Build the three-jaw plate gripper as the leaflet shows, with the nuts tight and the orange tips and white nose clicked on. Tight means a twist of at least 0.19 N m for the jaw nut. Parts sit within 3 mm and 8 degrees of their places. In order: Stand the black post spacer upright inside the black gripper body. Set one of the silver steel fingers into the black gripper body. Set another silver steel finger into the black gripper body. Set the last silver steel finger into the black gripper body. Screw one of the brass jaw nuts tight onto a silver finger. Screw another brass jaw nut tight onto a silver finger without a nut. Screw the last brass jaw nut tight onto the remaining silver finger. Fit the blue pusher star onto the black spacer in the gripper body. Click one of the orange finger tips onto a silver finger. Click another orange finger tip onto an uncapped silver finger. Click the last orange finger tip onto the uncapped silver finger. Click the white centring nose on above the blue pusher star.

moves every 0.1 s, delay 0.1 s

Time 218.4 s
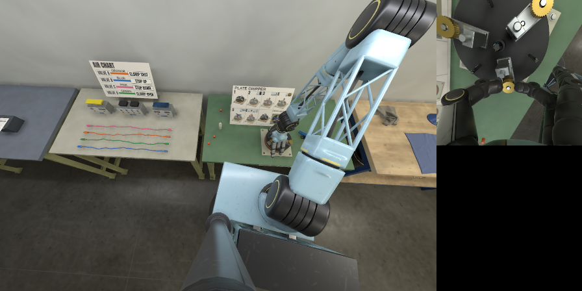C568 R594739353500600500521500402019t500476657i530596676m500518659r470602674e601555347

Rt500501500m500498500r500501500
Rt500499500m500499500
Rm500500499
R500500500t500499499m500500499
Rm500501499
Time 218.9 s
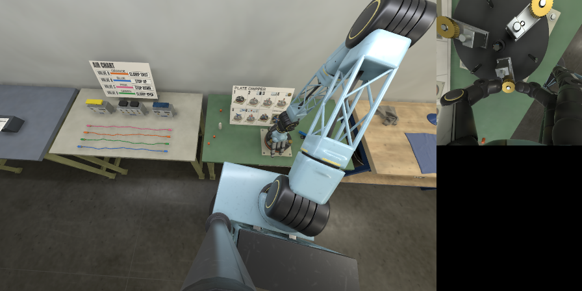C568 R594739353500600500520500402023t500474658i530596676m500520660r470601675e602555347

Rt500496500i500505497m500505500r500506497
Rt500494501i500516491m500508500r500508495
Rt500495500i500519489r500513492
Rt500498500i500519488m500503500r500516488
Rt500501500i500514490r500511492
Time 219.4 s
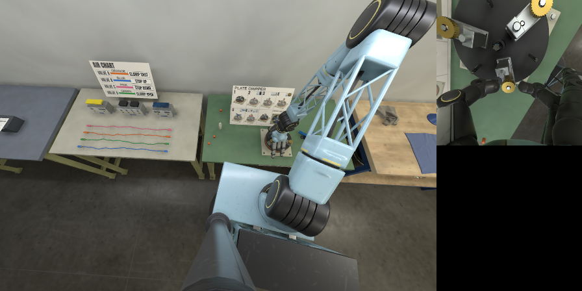C568 R594739353500600500520500402035t500469658i530612667m500528660r470611668e602555347

Ri500509492
Ri500505495r500505496
Ri500503497r500505496
Ri500503497r500505496
Ri500503497r500505495
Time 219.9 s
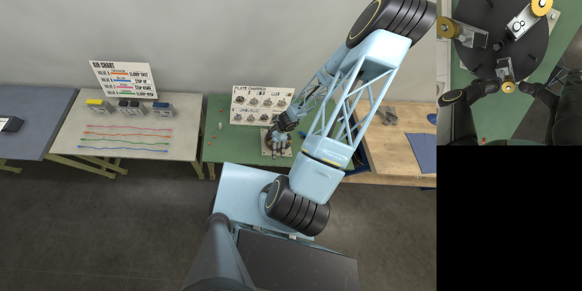C568 R594739353500600500520500402034t500471658i530620661m500528660r470620661e602555347

Ri500503497r500504496
R500496500i500503497r500504496
R500488500i500506494r500503497
R502478500500499500500
R505470500500498500500
R511469500499496500500r500503497
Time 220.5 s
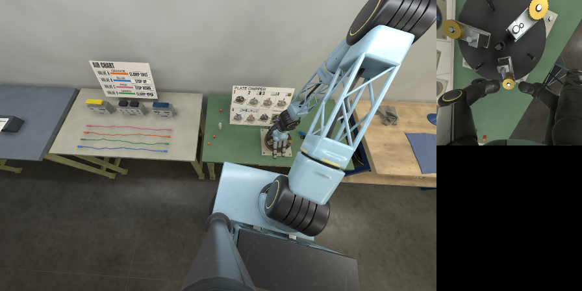C568 R594734353500600500521500402034t500471658i530618662m500528660r470620661e598550346

R518474501499494499500r500503497
R521482502500492498500r500503497
R522491502500492498500r500503497
R519497501500494499500r500503497
R513500501500496499500
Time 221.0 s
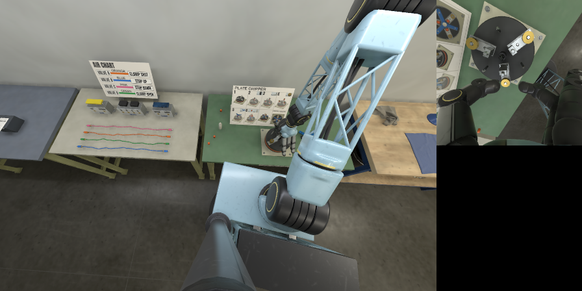C568 R603723354502600500531500405034t500471658i530619662m500528660r470617664e587540342

R507500501500497499500r500505496
Rr500506495
Rr500505496
Rr500505496
Rr500505496
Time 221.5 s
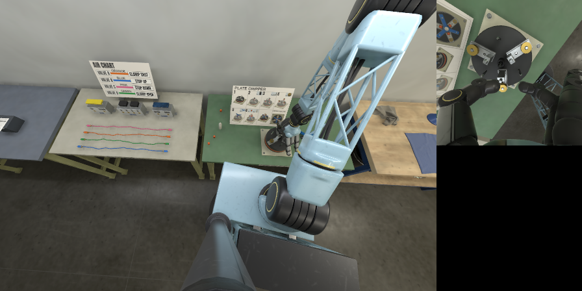C568 R606722354503600500535499406034t500471658i530619662m500528660r470619662e588540342

Rt500498502i500505496m500501502
Rt500488511m500513512
Rt500466521i500505496m500536520r500502498
Rt500446517i500504497m500553516
Rt500453508m500547506
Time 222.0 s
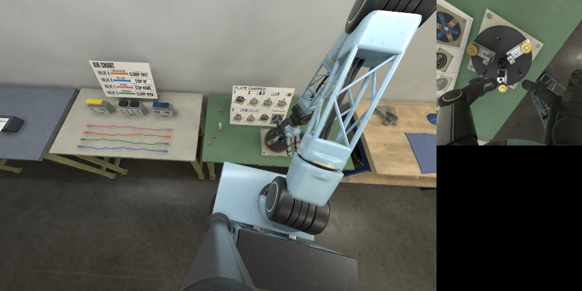C568 R606722354503600500535499406061t500459669i530623659m500542672r470624658e588540342

hold
Rt500484497m500511498
Rt500492498m500504499
hold
R501496500t500502499m500497500
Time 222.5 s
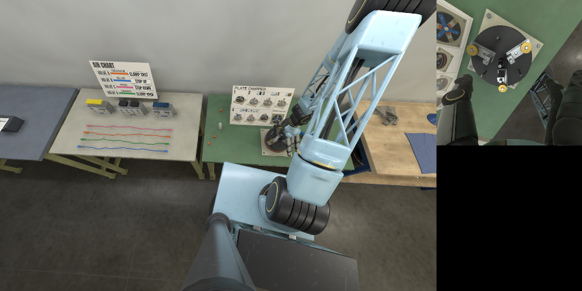C568 R606722354503600500535499406153t500408677i530624658m500590678r470625657e588540342

R504487500500498500500t500506500m500493500
R511482501500494499500t500509499m500491499
R523485502500489498500t500510499m500490499
R533492503501485498500t500509499m500490499
R538498503501482497500t500508499m500490500
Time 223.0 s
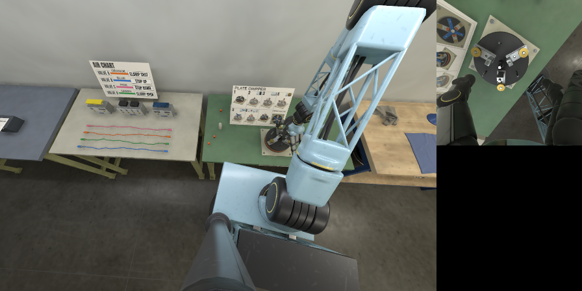C568 R611717355504600501543499410139t500417676i530624658m500580678r470625657e585536340

R539501503501482497500t500507500m500490500
R536503503501482497500t500507500m500489500
R535506504502482497500t500507500m500489500
R536508504502482497500t500507500m500489500
R537510502502483498500t500508499m500489500
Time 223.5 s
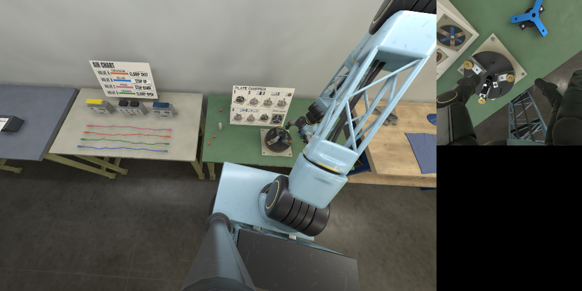C568 R630718356508600504570498428112t500428676i530624658m500563678r470625657e600538335

R535512502502483498500t500508499m500488500
R534514503503484498500t500509500m500488500
R534515503503484498500t500509500m500488500
R534517502503484498500t500509500m500488500
R533518502503484499500t500509500m500488500
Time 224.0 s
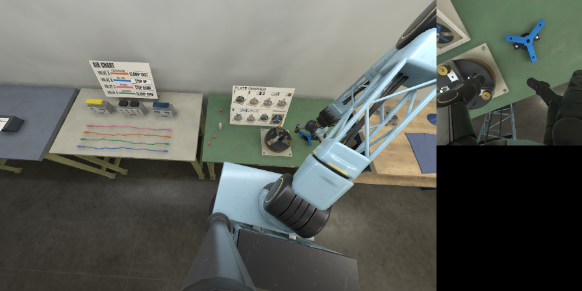C568 R648724358509599510588497453084t500439676i530624658m500546678r470625657e619545329

R532520502503485499500t500509500m500488500
R531521502503486499500t500510500m500489500
R529522503503486499500t500511500m500495500
R528524503503487499500t500512500m500495500
R524525502503489499500t500512500
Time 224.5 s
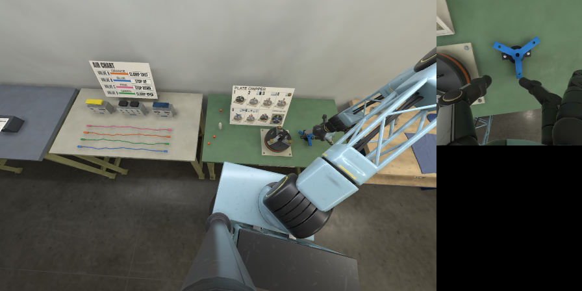C568 R665735359507598516598496479055t500452676i530624658m500530678r470625657e639557320

R517524500502492499500t500512500m500497500
R509520500502495499500t500512500
R504515500t500504499i500500499m500492498r500499501
R501509500t500501500i500501499m500499500r500500499
R500504500t500502500r500500499
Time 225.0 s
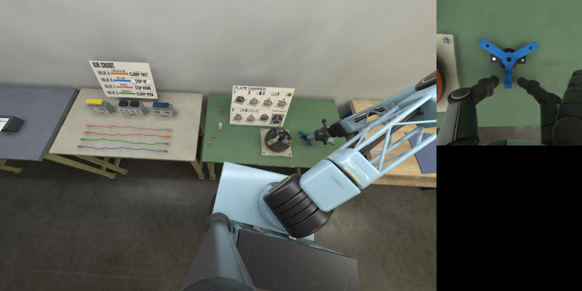C568 R673746359506598520600495492035t500468676i530623659m500526678r470624657e650569315

Rt500504499i500503497m500497499r500501500
R499500500t500511497i500499500m500485495r500498503
Rt500501501i500503497m500502501r500501500
Rt500500501
Ri500505496r500501499
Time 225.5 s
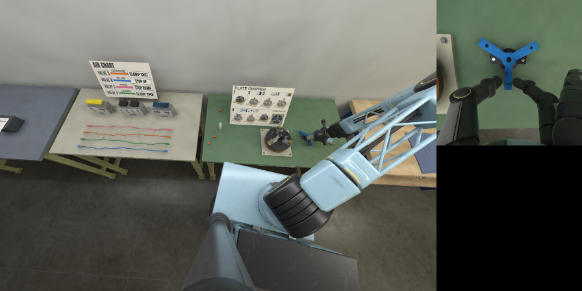C568 R672747359506598520600495492020t500474674i530618663m500517675r470624658e650570315

Ri500505496
Ri500505496
R500503500i500503497
R500510500
R500517500
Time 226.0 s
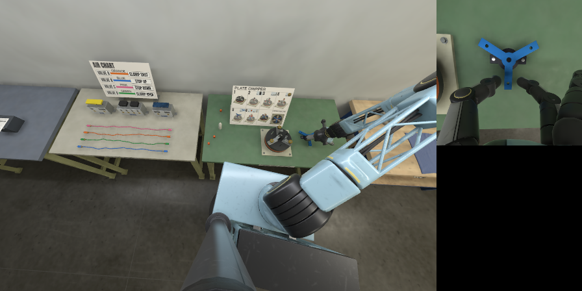C568 R672747360506598520600495492031t500472676i530624657m500526678r470625657e651570315

R500518500
R500516500
R500511500
R499507499
hold
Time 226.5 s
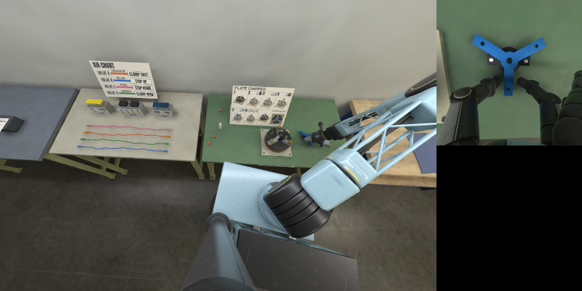C568 R673755360506598520600495492031t500472676i530625656m500526678r470625657e653577317

hold
Rt500501500m500498500
Rt500504500m500495500
Rt500505500m500495500
Rm500495500
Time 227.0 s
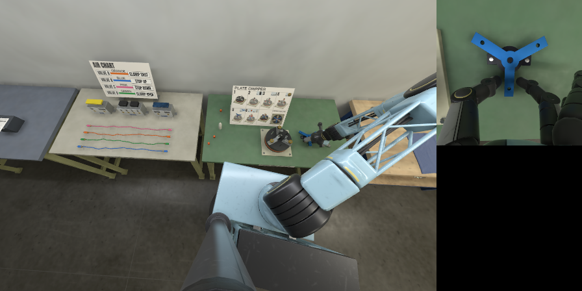C568 R672756359506598520600495492027t500473676i530625656m500523678r470625657e653578317

Rt500504500m500494500
Rt500504500m500495500
Rt500504500m500494500
Rt500502499i500499501m500495498
Rt500510496i500494505m500482492r500495504
Rt500518492i500493506m500471485r500493506
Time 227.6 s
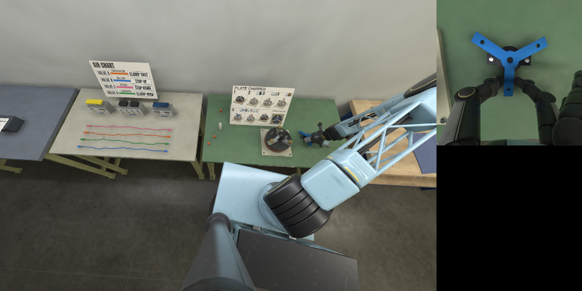C568 R672756359506598520600495492017t500478676i530625657m500518679r470625657e653578317

Rt500522491i500493506m500467483r500493506
Ri500492506r500492506
Rt500521491i500492506r500492506
Ri500492506r500492506
Ri500492505r500492505
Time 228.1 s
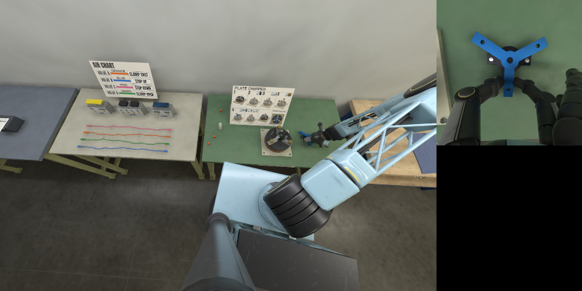C568 R672756359506598520600495492014t500479675i530614666m500516677r470614665e653578317

R500499500i500492505r500492505
R499490500i500492505r500492505
R495479499i500492504r500492504
R484468497
R473462495501500501500
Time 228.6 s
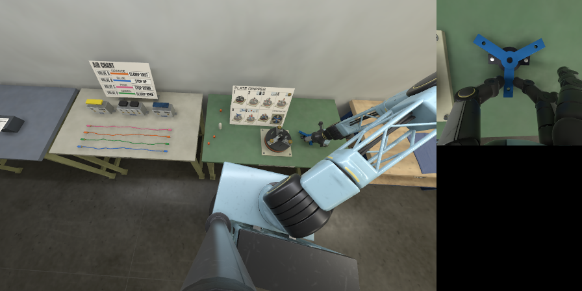C568 R671752359506598520600495492014t500479675i530602673m500516677r470602673e652574316

R463461494i500495502r500495502
R459462493501499500500
R455465493502499500500
R453468493
R452471491501500501500
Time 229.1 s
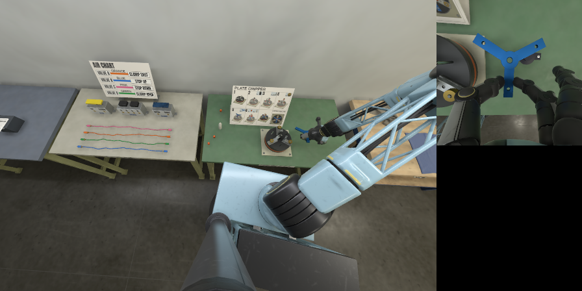C568 R653733356507597523600495492014t500479675i530595676m500516677r470595676e642554313

R450474492502500501500
R448478492e478477501
R447482491502500500500e477482505
R449488492
R453494492501500501500
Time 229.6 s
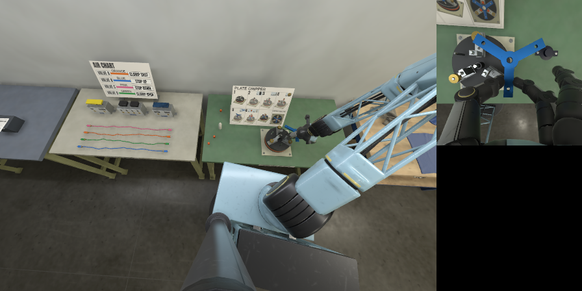C568 R627720352507596526600495492014t500479675i530595676m500516677r470595676e630541313

R462499493501500501500
R471504494
R483508497501500500500
R493510500
R499507500
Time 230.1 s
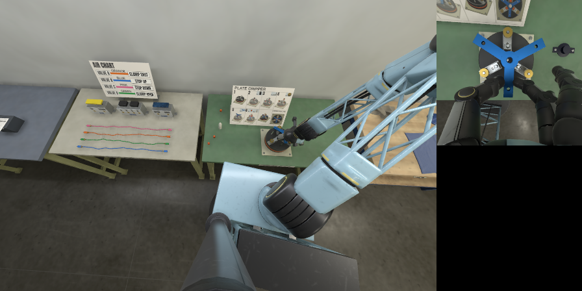C568 R610720349507596527600495491014t500479675i530595676m500516677r470595676e626541319

R501503500500500501500
hold
hold
hold
hold
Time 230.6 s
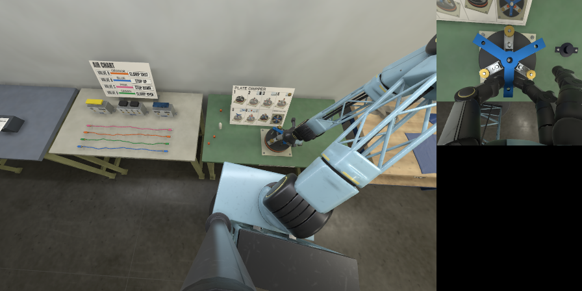C568 R609722349506596527600496491014t500479675i530595676m500516677r470595676e628543319

R500500500502499499500
R499500500503498499500
R499502500
R500505500
R500506499
